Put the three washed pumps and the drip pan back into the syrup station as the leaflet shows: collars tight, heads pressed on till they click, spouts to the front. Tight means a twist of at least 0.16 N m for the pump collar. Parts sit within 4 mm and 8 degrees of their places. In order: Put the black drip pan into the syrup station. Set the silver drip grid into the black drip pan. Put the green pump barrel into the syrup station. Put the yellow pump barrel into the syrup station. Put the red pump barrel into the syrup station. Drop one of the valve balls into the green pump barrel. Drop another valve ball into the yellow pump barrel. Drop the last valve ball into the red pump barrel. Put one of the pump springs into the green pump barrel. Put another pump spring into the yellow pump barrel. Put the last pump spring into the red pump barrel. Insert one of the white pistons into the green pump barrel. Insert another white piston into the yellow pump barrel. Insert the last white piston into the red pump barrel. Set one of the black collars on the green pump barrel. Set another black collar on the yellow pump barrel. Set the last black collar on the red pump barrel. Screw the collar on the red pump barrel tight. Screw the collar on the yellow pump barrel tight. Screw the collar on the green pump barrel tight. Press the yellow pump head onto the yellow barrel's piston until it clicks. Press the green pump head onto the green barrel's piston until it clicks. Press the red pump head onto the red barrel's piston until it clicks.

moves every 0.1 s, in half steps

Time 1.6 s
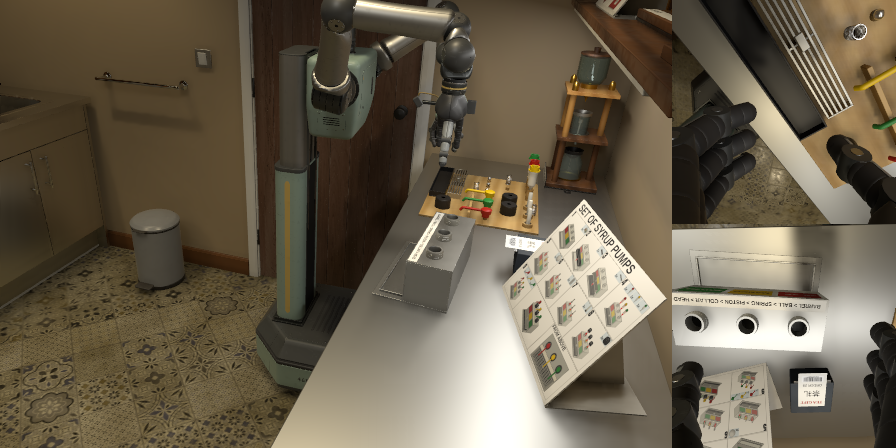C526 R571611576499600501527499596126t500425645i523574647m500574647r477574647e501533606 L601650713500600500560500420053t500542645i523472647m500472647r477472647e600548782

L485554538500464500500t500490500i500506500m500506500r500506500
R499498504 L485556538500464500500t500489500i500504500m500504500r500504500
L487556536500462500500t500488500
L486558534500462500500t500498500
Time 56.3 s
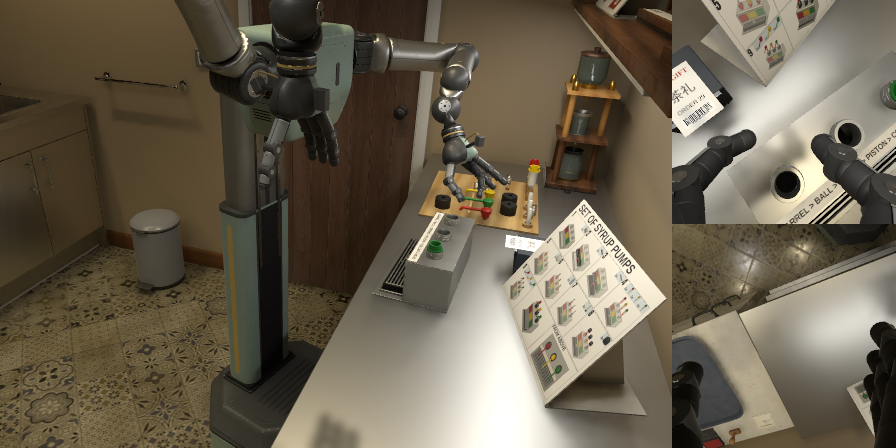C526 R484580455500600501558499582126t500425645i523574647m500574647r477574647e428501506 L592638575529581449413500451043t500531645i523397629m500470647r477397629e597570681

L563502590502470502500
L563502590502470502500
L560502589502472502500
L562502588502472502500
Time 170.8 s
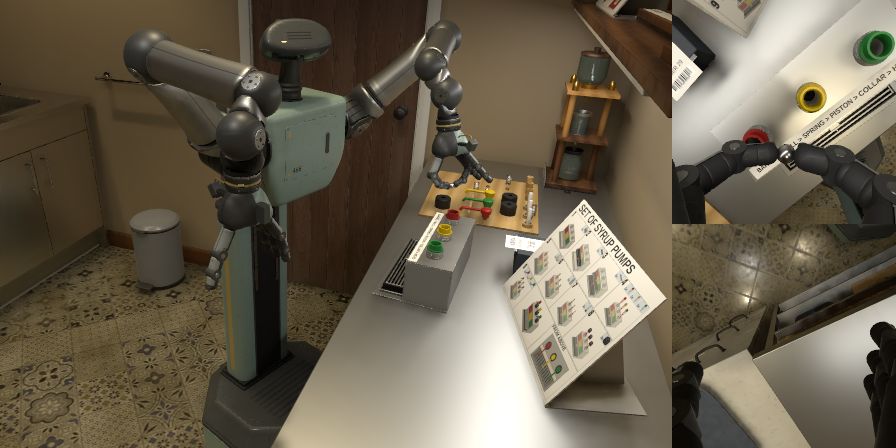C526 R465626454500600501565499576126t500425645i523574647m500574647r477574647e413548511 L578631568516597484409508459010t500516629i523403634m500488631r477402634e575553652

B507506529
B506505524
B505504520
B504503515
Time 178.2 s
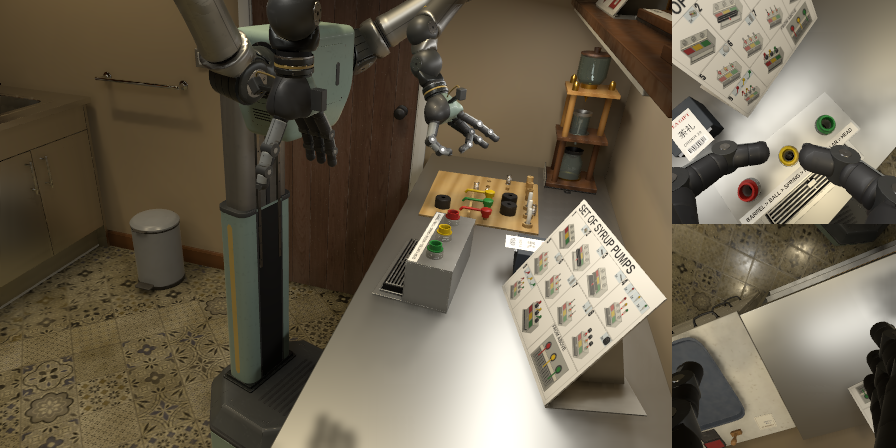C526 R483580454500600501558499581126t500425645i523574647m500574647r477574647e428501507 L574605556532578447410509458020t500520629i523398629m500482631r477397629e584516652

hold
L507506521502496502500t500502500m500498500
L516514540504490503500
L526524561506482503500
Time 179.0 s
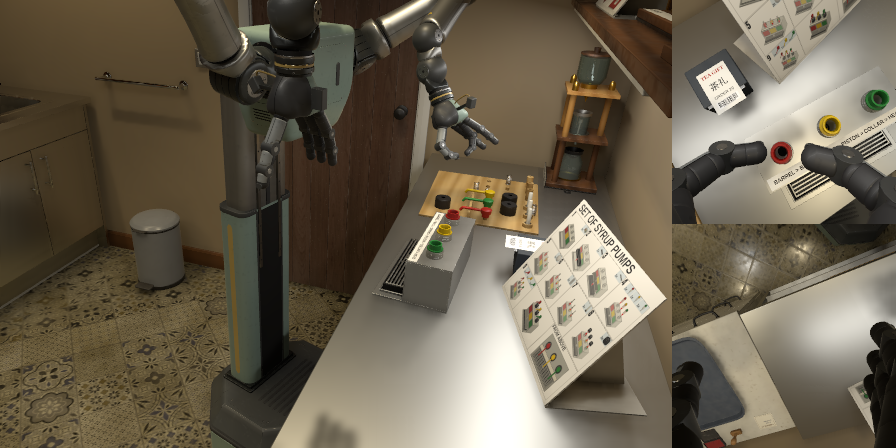C526 R484580455500600501558499581126t500425645i523574647m500574647r477574647e428501507 L584615577538584461420508441024t500522629i523398629m500480631r477397629e587520663

L541538593509474507500
R499498504 L541540593509474507500
L541538591509474507500
L541538591509474507500e511554567
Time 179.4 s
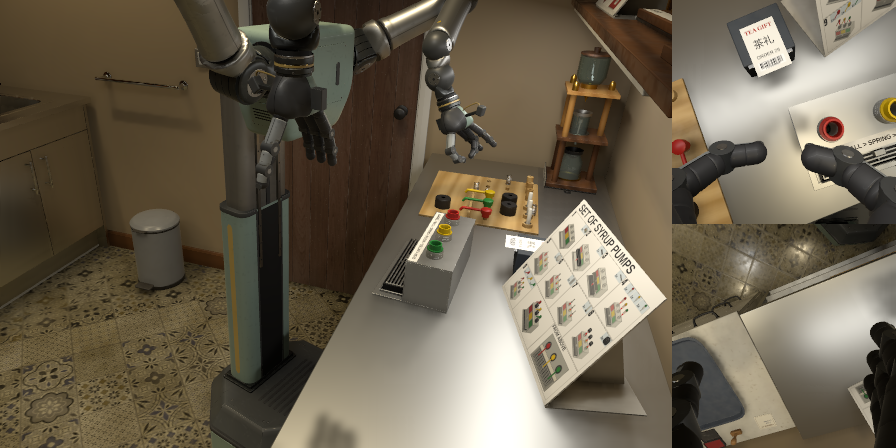C526 R483580455500600501558499581126t500425645i523574647m500574647r477574647e428501507 L593624597539588474433508427024t500522629i523398629m500480631r477397629e589528677

L543538591507474509500
L543540591507472509500
L543540591507474509500
L541538591507474509500
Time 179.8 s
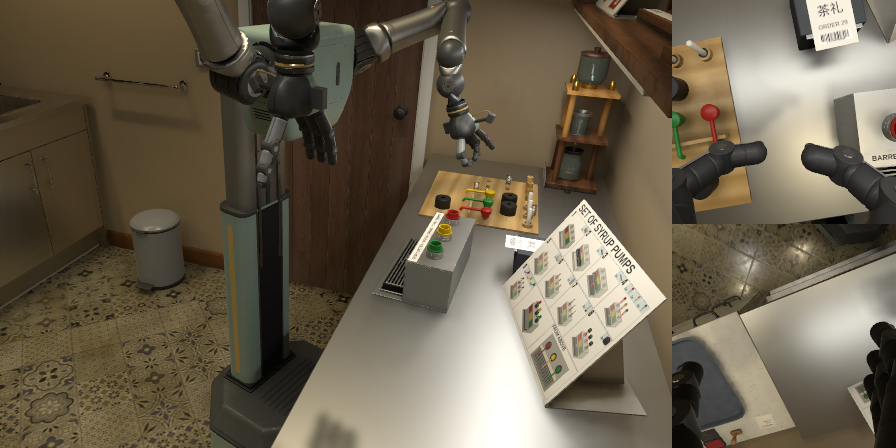C526 R484579455500600501558499581126t500425645i523574647m500574647r477574647e428501507 L602633617537592486448508415024t500522629i523398629m500480631r477397629e589540694

L541538591505474509500e479540565
L540538589505474507500e478542560
L542538589505474507500e477556556
L543540591505474509500
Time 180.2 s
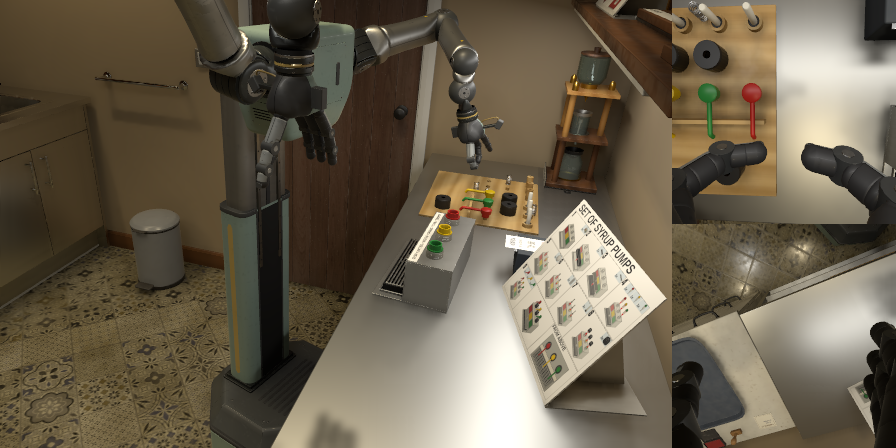C526 R483580455500600501558499581126t500425645i523574647m500574647r477574647e428501507 L612642637532595497465508407024t500522629i523398629m500480631r477397629e583551709

L543540591504474512500
L540538589503474510500
L540538589503474510500e478536531
L543538591503474510500e483534524
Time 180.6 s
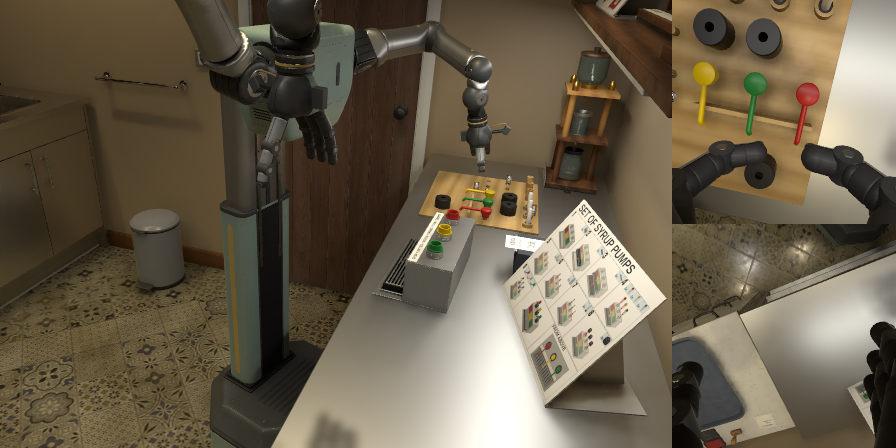C526 R484579455500600501558499581126t500425645i523574647m500574647r477574647e428501507 L621651657523597504483508402024t500522629i523398629m500480631r477397629e577561718

L542538589503474510500
L542540589501474510500
L542538589499474510500
L541540591499474510500
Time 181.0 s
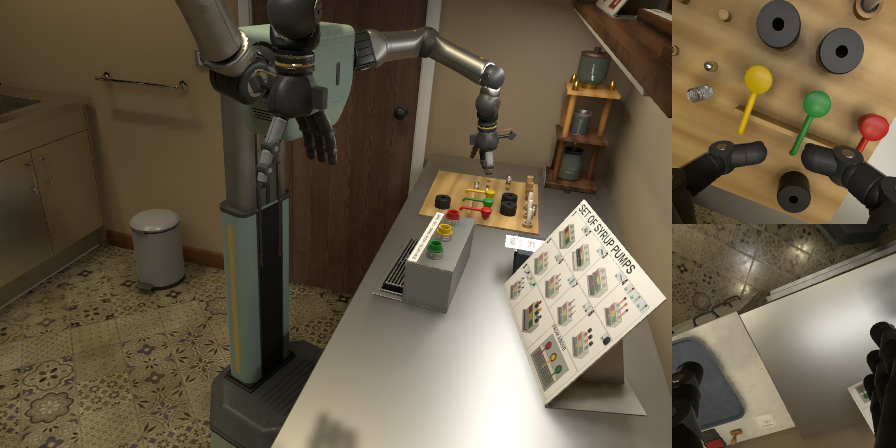C526 R484579455500600501558500581126t500425645i523574647m500574647r477574647e428501507 L630660677513599508502508400024t500522629i523398629m500480631r477397629e574565721

L541542591501474510500
L540544585499474510500
L539550579499474508500
L532558570499476508500e533518463
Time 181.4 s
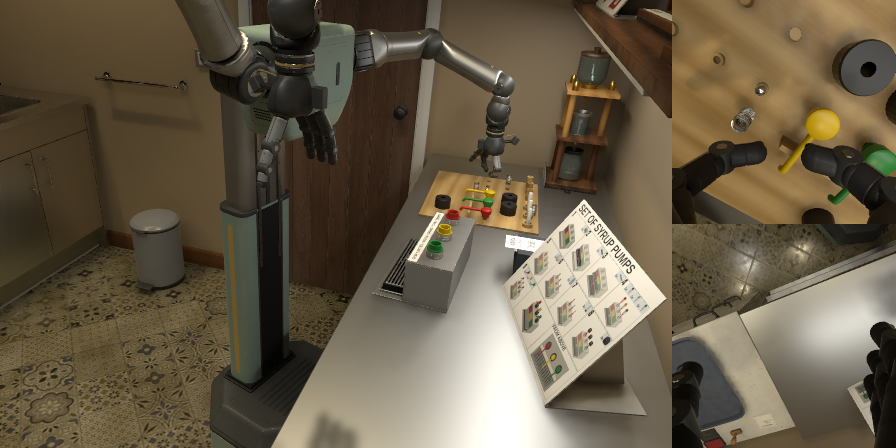C526 R484579455500600501558500581126t500425645i523574647m500574647r477574647e428501507 L639671697503600509521509403024t500522629i523398629m500480631r477397629e578566718

L523560553499480508500e531528458
L512552533499486504500
L504540514498490502500
L499520504
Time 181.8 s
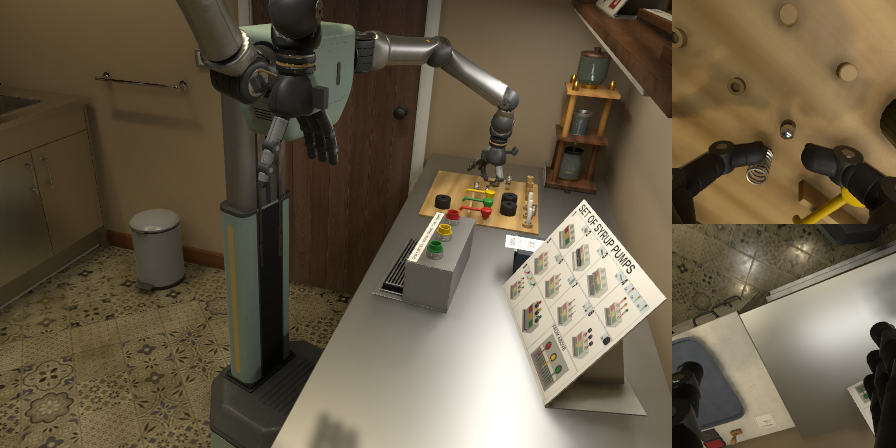C526 R484579455500600501558500581126t500425645i523574647m500574647r477574647e428501507 L643683705496600508532509406024t500522629i523398629m500480631r477397629e583571711

L498504500
hold
hold
hold
hold
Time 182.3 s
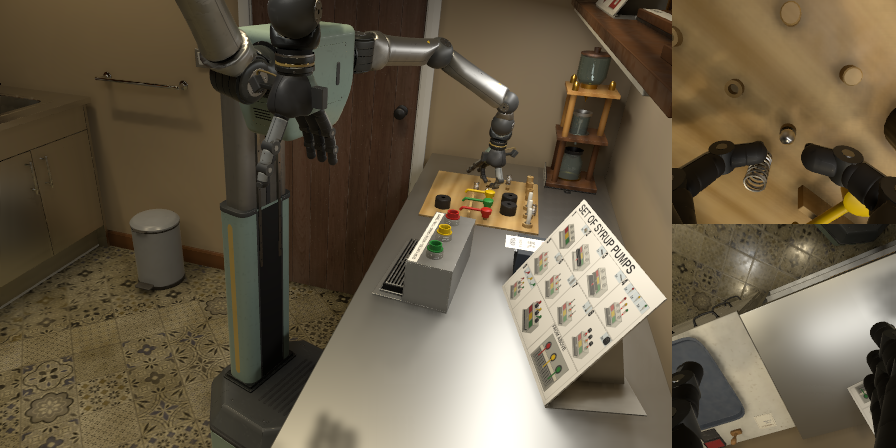C526 R484579455500600501558500581126t500425645i523574647m500574647r477574647e428501507 L643684705497600508533509406024t500522629i523398629m500480631r477397629e584571710

L496496499
L496496497
hold
hold
hold
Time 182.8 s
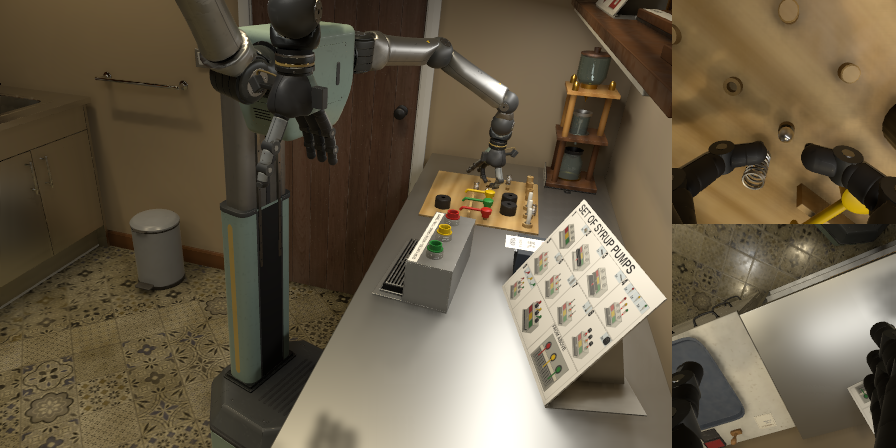C526 R484579455500600501558500581126t500425645i523574647m500574647r477574647e428501507 L642684704497600508533509406024t500522629i523398629m500480631r477397629e583571710

L496504503
L494512503
L494518503
L496520501
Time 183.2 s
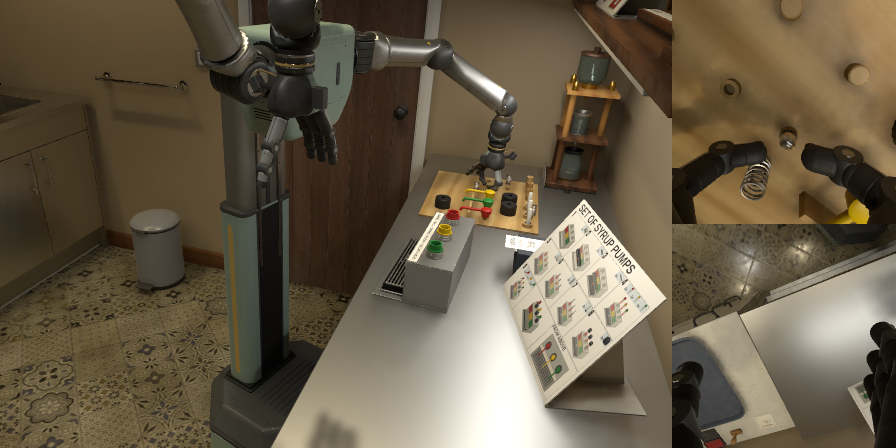C526 R484579455500600501558500581126t500425645i523574647m500574647r477574647e428501507 L642687705497600508533509406024t500522629i523398629m500480631r477397629e584572710

L498520500
L498514500
L498506500
hold
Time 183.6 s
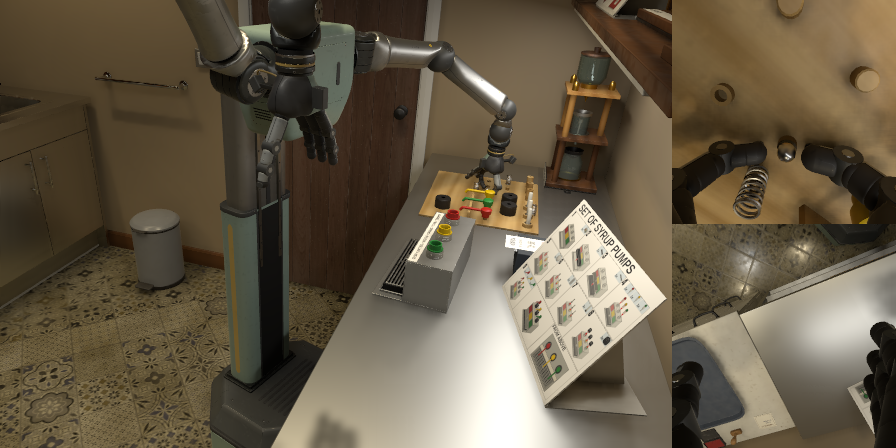C526 R484579455500600501558500581126t500425645i523574647m500574647r477574647e428501507 L642690705497600508533509406024t500522629i523398629m500480631r477397629e585574708

hold
Lt500497500m500502500
Lt500494500m500505500
Lm500505500
Lm500505500
Lt500497500m500505500
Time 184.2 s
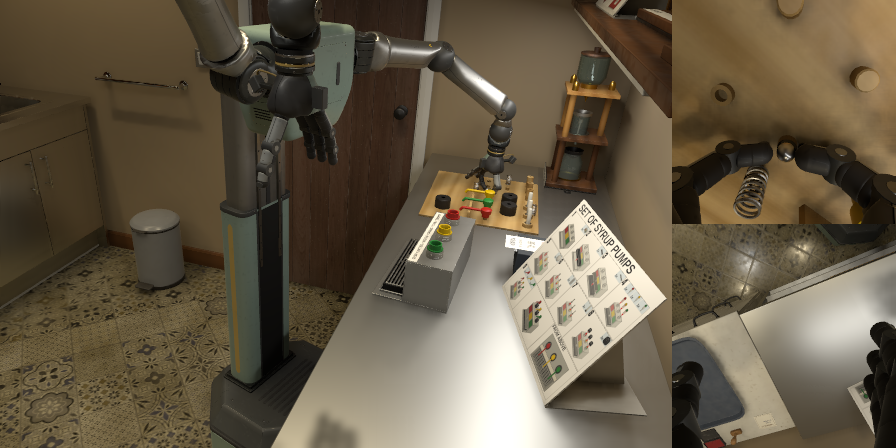C526 R484579455500600501558500581126t500425645i523574647m500574647r477574647e428501507 L642690705497600508533509406014t500517629i523398629m500485631r477397629e585574708

Lt500502500m500505500
Lm500505500
Lt500500499i500501501m500502499r500501501
Lt500498499i500503503r500503502
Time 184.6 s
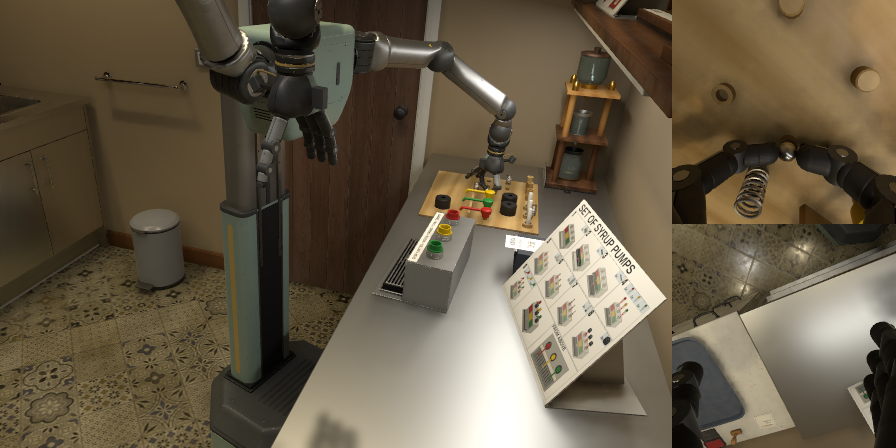C526 R484579455500600501558500581126t500425645i523574647m500574647r477574647e428501507 L642690705497600508533509406011t500518629i523398629m500489631r477397629e585574708

Lt500497499i500504503m500502498r500503503
Li500505504m500502499r500504503
Li500504504r500504504
Li500503503r500502502
